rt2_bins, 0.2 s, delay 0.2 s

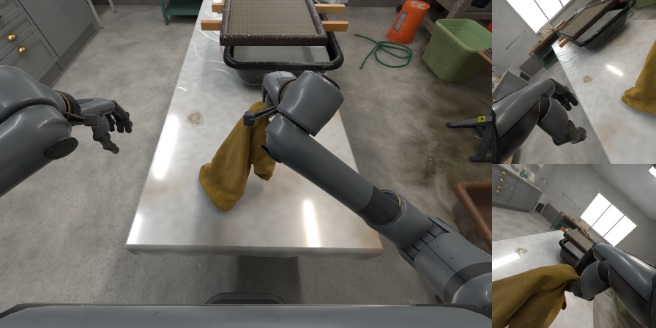R 543 -55 1040, 33 5 -94, 93 12 33, 0, tips 16 34 124, 24 51 125, 6 50 126, -13 48 121. L 480 303 1005, 0 -1 -100, -100 4 0, 47, tips 17 -15 124, 26 -78 124, 6 -79 125, -15 -78 121. Base. Head 0 55. Camera 122 0 1405, 57 0 -82, 0 -100 0

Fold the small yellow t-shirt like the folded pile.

0 132 122 143 129 120 130 255 128 128 128 128 128 128 128 128 128 128 128 128 128 128 128 128 128 128 130 128 128 128 128 128 128 128 128 128 128 128 128 128 128 128 128 128
